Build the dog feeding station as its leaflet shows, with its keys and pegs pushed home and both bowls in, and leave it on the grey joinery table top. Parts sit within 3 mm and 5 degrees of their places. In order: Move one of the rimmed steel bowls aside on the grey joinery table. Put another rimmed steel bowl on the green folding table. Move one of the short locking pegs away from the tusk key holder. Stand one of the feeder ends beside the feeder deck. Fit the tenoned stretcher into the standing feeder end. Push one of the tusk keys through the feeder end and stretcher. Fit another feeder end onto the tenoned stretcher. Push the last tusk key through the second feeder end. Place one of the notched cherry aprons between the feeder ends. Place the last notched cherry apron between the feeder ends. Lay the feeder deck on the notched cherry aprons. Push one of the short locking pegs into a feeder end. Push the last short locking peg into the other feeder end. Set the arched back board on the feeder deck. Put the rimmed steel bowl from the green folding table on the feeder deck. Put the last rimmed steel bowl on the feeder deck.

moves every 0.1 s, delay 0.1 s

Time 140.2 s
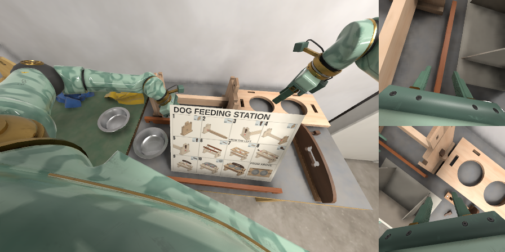C558 R588588337482597519573499569048e617546257 L496629345550586495490500401052e405557322

L511520499
L511520498500500500500
L510518498
L508515499
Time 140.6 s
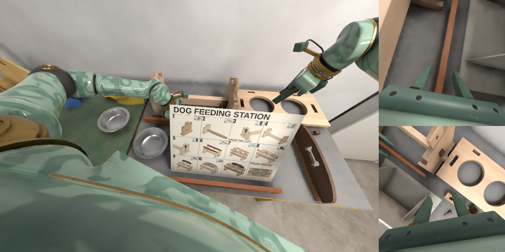C558 R588588337483597519573499569048e617546257 L501639344550587495489500401052e412563324

L506510500
L504506499
hold
hold
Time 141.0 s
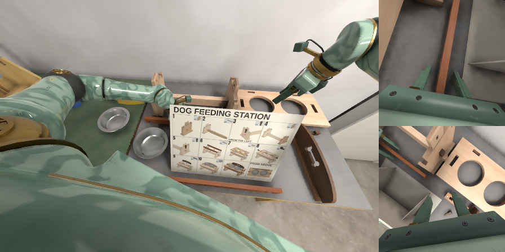C558 R588588337482597519573499569048e617546257 L503643344550587495489500401052e414565324

hold
L500499500500500500460
L500499500500500500460
L500500500500500500460
L500500500500500500484
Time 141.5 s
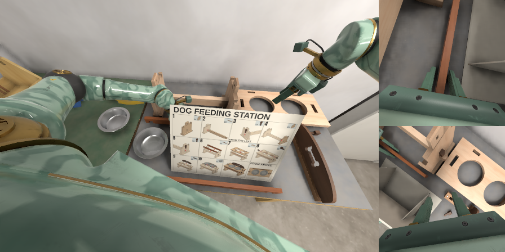C558 R588588337482597519573499569048e617546257 L503643344550587495489500401017e414565324

hold
hold
L500497499
L499492499
L500485500
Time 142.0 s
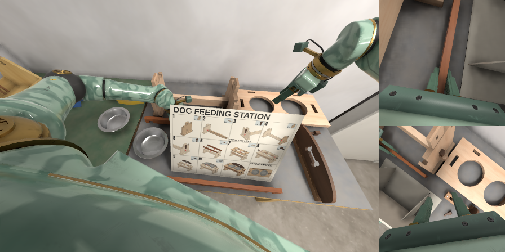C558 R588588337482597519573499569048e617546257 L503642344550587495489500401016e414565324

L500478500e496487502
L500476499
L500480499
L500486500
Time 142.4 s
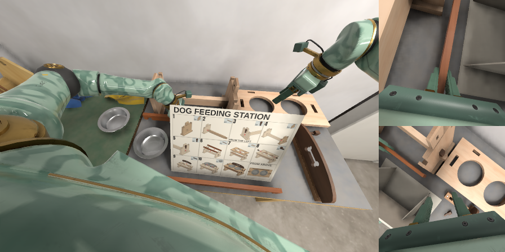C558 R588588337482597519573499569048e617546257 L503635344550587495489500401016e412560325

L500491500
hold
L500498499
hold
